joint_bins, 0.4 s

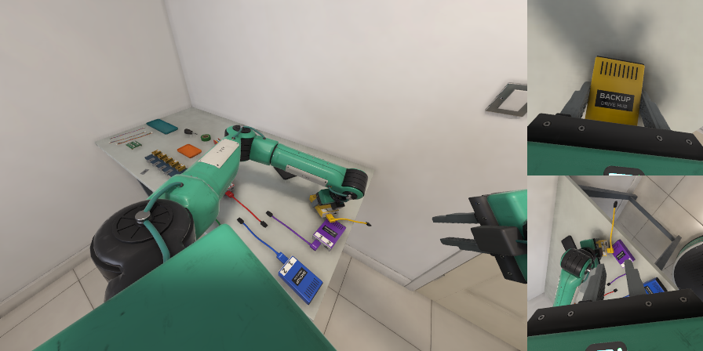R joints 75 29 -51 129 -106 98 -59, 478 -30 288, 38 43 -82, -41 -72 -56, 28. L joints 79 40 -94 105 -120 98 126, 592 246 25, 18 38 -91, 87 -49 -3, 70. Torso joints 577. Camera 112 63 576, 50 56 -66, 75 -67 0

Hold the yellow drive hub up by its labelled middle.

133 121 122 127 122 131 131 66 133 129 132 131 133 133 127 138 128
